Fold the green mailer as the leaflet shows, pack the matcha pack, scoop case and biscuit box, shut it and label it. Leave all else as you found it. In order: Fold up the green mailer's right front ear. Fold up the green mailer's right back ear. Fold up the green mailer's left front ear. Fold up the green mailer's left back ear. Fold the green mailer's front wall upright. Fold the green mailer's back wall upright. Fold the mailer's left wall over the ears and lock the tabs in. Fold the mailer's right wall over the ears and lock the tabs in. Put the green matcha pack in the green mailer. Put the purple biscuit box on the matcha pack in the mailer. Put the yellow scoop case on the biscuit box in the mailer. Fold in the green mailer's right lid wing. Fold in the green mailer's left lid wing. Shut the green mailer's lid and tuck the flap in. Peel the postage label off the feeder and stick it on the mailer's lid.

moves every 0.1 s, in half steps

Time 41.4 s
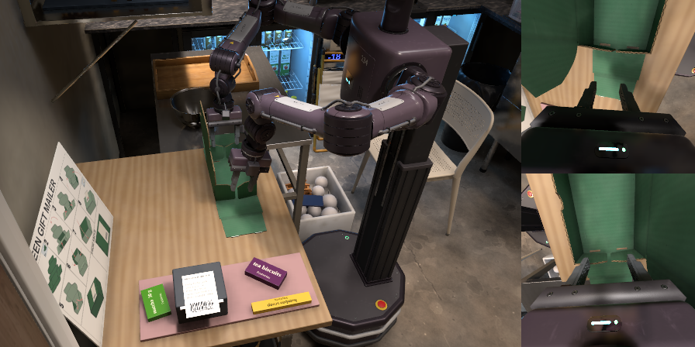C541 R477716545502599490403499476070e506624614 L493710478476597494594524523042e548618428

L520524409497500509500
L518530413498500508500
L517540418498500508500
L512556432
L505566446e525522483
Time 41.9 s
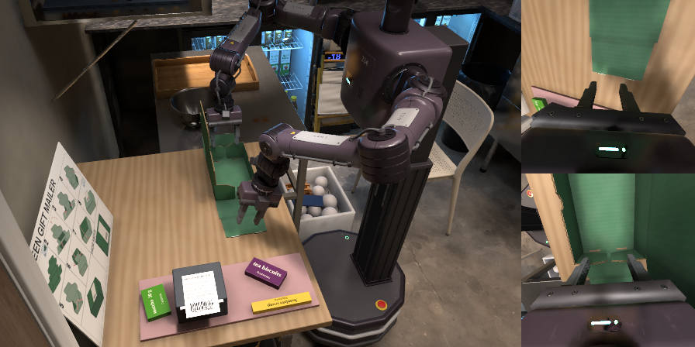C541 R477716545501599490403499476070e506624614 L498722456470595493593531522042e565623414

L500544471e508512494
L497514492
hold
hold
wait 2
L498500504
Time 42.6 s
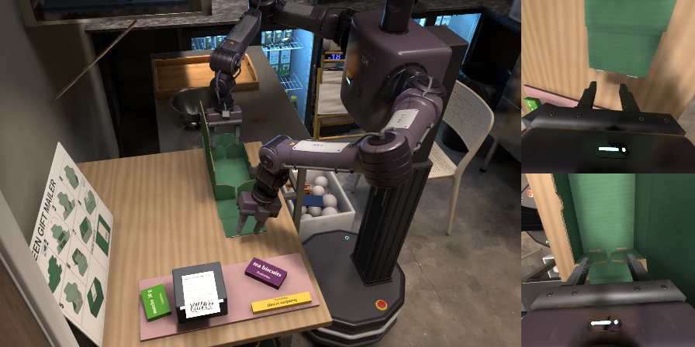C541 R477716545501599490403499476070e506624614 L497725454470595493592531522042e566625413

L499500506
L498500504
hold
hold
hold
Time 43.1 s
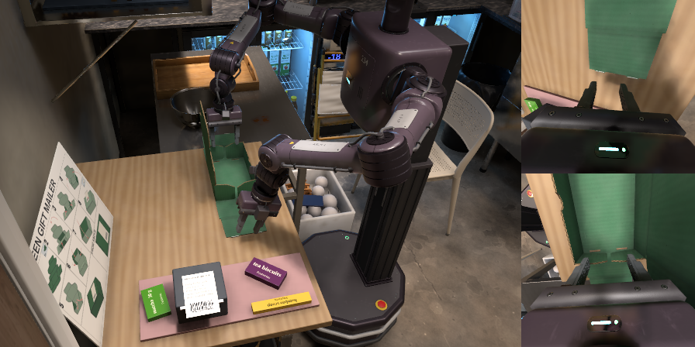C541 R477716545501599490403499476070e506624614 L497725454470595493592531522042e565625414

L502520503498498501500
L504536507
L503534508500498500500
L497520507
L496510512
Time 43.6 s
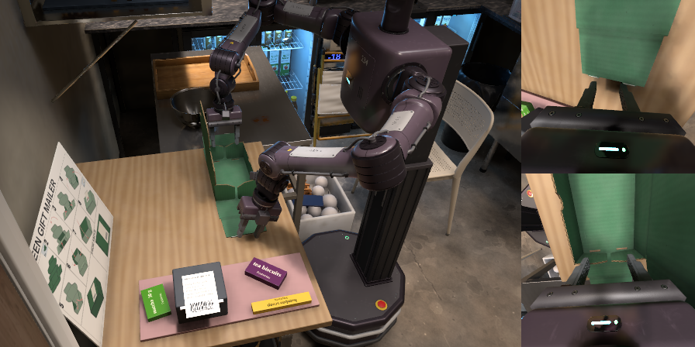C541 R477716545501599490403499476070e506624614 L498731455470595492592531524042e563628415

L495504521
L492504524
L492502527
L492494527
L494482526
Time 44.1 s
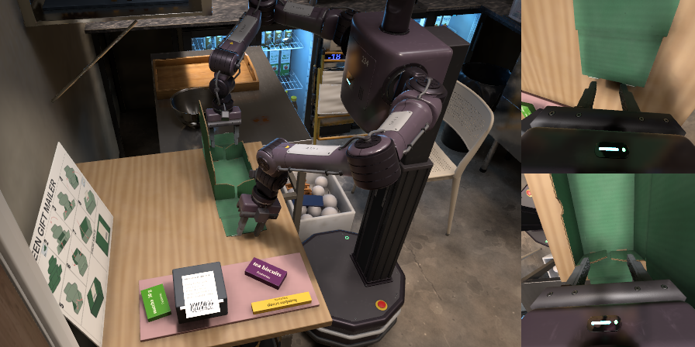C541 R476716544501600490403499476069e506624614 L497731457471595490592531523042e561628416

L493468522
L495460521507498503500
L494458519514492503500
L492460520521486503500e523486487
L490462524527482504500
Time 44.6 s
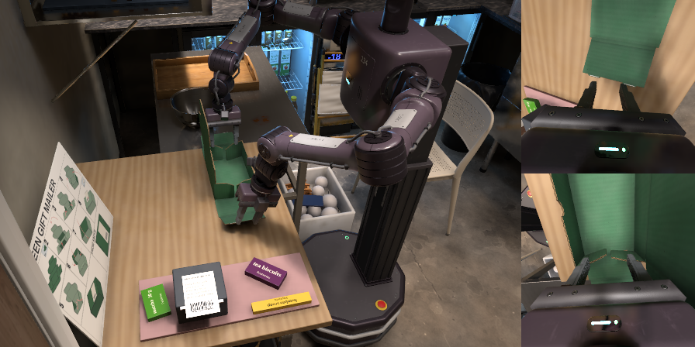C541 R476716544502599490403499476069e506624614 L496721460470595498590529532042e564625415

L489464529529480504500
L488468535531480503500
L487478538528480503500
L485496542528480503500
L483516543527480504500
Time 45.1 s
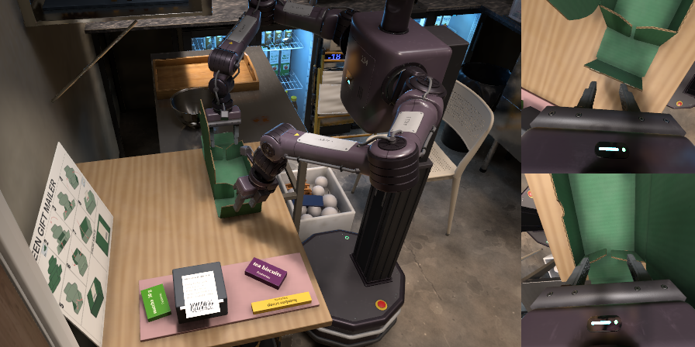C541 R476716544502599490403500476070e506624614 L494715469467593517582519554042e569626412

L488546525516486502500
L493570507
L498556501e491522504
L503536501501498502500e497510499
L500510500506490501500
